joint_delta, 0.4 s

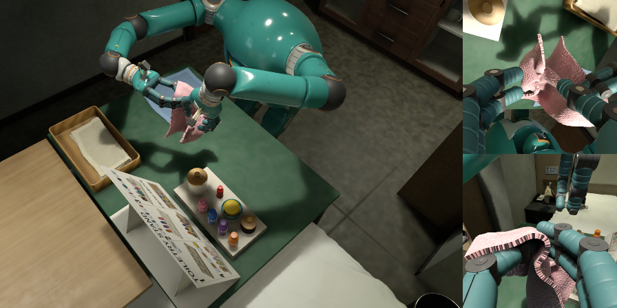R joints 110 44 -55 72 -26 65 -158, 525 104 304, -36 92 -17, 93 37 0, 0, tips 0 -8 146, 12 5 147, -12 6 148. L joints 146 77 -93 80 -46 91 -35, 539 198 311, -1 -41 -91, 29 -87 39, 35, tips 0 27 146, 12 -25 146, -12 -25 147. Torso joints 355. Base. Camera 942 719 1057, -43 -40 -81, -73 68 5

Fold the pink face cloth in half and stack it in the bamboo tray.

Rt500523487i500482490m500481490 L483486496486510497513492t500497499i500503500m500503499
